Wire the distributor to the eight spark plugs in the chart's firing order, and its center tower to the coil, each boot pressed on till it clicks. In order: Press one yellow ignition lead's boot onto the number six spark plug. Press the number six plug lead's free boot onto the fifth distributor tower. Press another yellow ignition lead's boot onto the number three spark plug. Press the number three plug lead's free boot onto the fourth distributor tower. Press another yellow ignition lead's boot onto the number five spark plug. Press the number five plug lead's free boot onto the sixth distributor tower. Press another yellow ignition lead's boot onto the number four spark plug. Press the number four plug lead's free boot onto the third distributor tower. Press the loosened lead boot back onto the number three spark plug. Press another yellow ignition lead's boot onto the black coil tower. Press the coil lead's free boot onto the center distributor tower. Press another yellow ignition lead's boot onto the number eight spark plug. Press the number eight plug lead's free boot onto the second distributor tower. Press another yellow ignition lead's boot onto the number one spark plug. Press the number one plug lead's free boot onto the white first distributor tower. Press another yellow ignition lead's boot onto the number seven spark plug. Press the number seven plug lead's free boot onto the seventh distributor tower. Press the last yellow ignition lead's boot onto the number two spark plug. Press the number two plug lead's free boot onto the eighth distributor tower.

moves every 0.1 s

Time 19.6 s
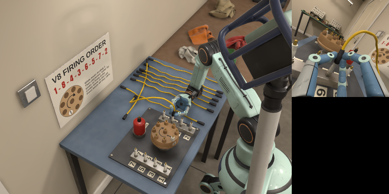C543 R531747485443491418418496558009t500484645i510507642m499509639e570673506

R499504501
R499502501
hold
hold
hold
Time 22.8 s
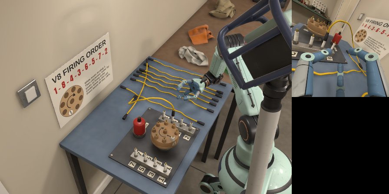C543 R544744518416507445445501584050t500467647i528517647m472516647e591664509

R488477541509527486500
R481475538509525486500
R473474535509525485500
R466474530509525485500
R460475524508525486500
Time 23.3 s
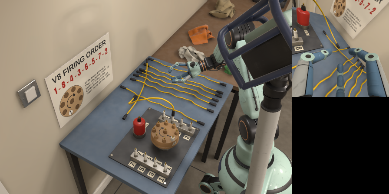C543 R532731540407537493490495599049t500467647i528517647m472516647e589640490

R456478519506525487500
R451482513504525487500
R448488509502525487500
R449501515500526487500
R451514522499528487500
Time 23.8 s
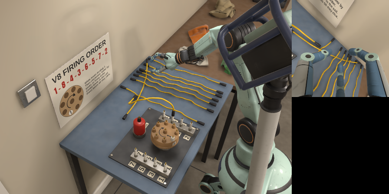C543 R508725551426558535534487593049t500467647i528516647m472516647e577630471

R454520516498528487500
R457520502496527487500
R460516486495528488500
R464512473494528488500
R468512455492527487500
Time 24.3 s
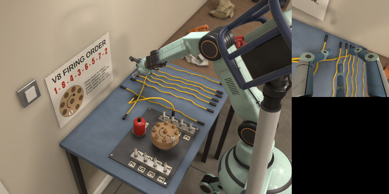C543 R487735551468575558573481565049t500467647i528516647m472516647e559637467

R473517442490525486500
R479521453491525486500
R484526471492526486500
R489529483493524488500
R493528490494520490500
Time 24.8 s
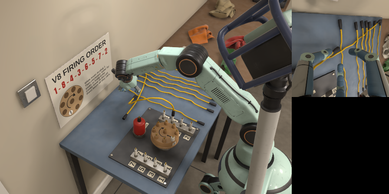C543 R478747531514586549591469529049t500467647i528516647m472516647e538655464

R498525495496514493500
R501521499498509496500
R502514502499505498500
R502509503
R501504502
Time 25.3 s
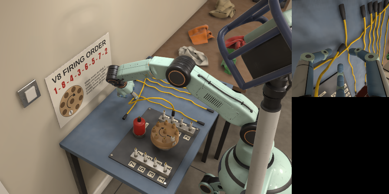C543 R478757531528587541592463515049t500467647i528516647m472516647e531669467

hold
hold
hold
hold
R501504501503504500500t500510500i495497500m505497500
R502510503507508499500
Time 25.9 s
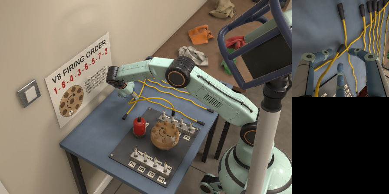C543 R479758531530585543592462510044t500472647i527515647m474515647e531669467

R502515505510512498500t500505500i495497500m505497500
R503518507511514498500t500503500i495497500m505497500
R505518507509510499500t500503499i496498499m503498499
R506515507505505500500t500510496i489494495m510494495
R505511506502502500500t500503499i495497498m505497498
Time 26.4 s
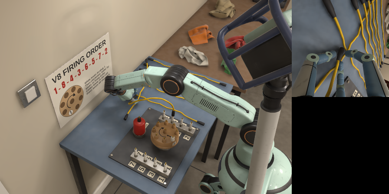C543 R482766535540578549591461489023t500482645i517510645m483510645e526681468

R503508505t500506498i491495496m510494496
R502504503t500498501i501501501m499501501
Rt500495502i504502502m495503503
Rt500492503i506503503m492505504
Rt500492503m492504503
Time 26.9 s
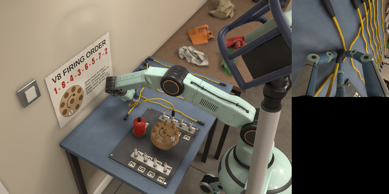C543 R482768536540578549591460488025t500482645i518511646m482511646e527682469

Rt500492503m494503502
Rt500492503
Rt500491503
Rm497500501
R499503500501500500500t500499502i496498500m503497500
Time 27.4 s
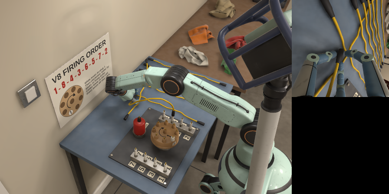C543 R482767536540577549591461488029t500480645i519511646m479513647e527682469

R500504499505498503500t500501502m505496500
R502504498508496506500t500502501i496498500
R503503498505497505500t500503501i496498500m505496499
R501503499t500504500i496498500m505497499
Ri496498500m505497500
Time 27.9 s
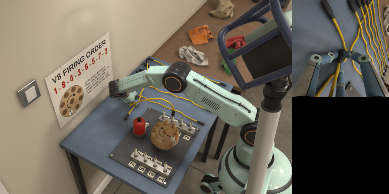C543 R483768535533575557594467489017t500485646i514509647m485509647e528676467

Rt500499500i500499500
Ri501499500m504497500
Rt500499500i499498499m501498499
Rt500509496i487492493m512492492
Rt500519491i476485484m523486483
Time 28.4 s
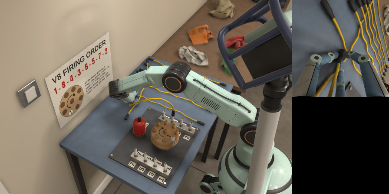C543 R483768535533575557594467489013t500485646i514508646m489507646e528676467

Rt500525485i469482476m529483476
hold
Rt500523486
Rm526483478
hold
